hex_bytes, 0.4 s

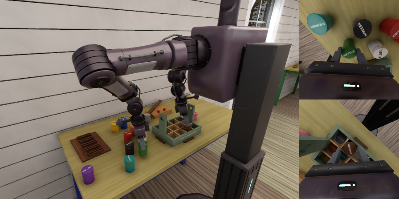R 220 484 866, 30 95 -4, -13 0 -99, 53. L -35 503 678, 14 99 2, -12 0 99, 45. Base. Camera 575, 0 37 93, 100 0 0

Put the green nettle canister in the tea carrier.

6A366066E87A77B4CE83B776895603800800800A3F800800800
